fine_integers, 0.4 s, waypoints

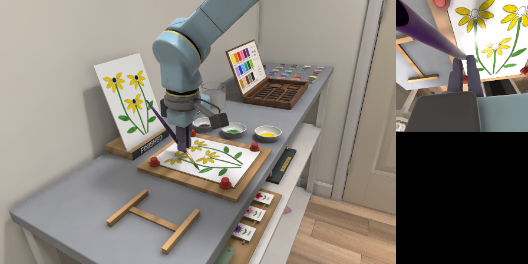R 606 241 77, 8 -1 -100, 0 -100 1, 7. Camera 304 664 355, 48 -76 -44, -86 -51 -5
60636,24131,7679,31278,72,1177,714

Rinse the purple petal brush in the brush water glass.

60640,24182,7762,31283,62,1245,11
